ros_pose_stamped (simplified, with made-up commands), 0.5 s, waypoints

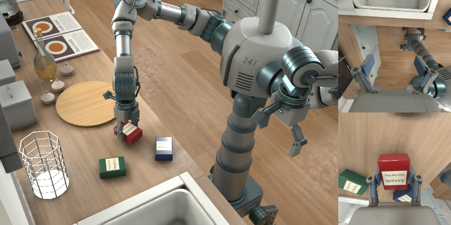R 484 -78 37, 0 1 -100, -94 -33 0, 59. L 301 391 335, 0 0 -100, 0 -100 0, 96. Base. Camera 871 777 995, -40 -62 -68, -85 52 3
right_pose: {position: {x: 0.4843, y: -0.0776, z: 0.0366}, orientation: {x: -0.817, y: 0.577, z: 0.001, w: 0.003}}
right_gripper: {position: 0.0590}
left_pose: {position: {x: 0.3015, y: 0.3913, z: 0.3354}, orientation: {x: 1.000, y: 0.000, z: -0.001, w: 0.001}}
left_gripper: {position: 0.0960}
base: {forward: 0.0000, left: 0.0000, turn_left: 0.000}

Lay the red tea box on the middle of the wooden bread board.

right_pose: {position: {x: 0.4957, y: -0.1548, z: 0.0666}, orientation: {x: -0.817, y: 0.577, z: -0.001, w: 0.001}}
right_gripper: {position: 0.0570}
left_pose: {position: {x: 0.3014, y: 0.3916, z: 0.3347}, orientation: {x: 1.000, y: 0.000, z: 0.000, w: 0.001}}
base: {forward: 0.0000, left: -0.0001, turn_left: 0.000}
